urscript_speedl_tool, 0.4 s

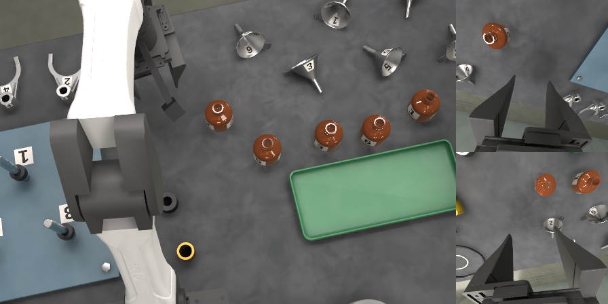R 421 822 416, 0 100 -8, -99 -1 -12, 75. L -140 848 350, 1 100 2, -95 2 -31, 57. Camera 946, -3 96 28, 100 3 0

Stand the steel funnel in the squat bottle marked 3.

speedl(in_tool([0.000, 0.000, 0.000, 0.00, 0.00, 0.00]), a=5) # right
rq_move(0) # right
speedl(in_tool([0.005, -0.090, 0.029, 0.12, 0.02, -0.67]), a=5) # left
rq_move(101) # left
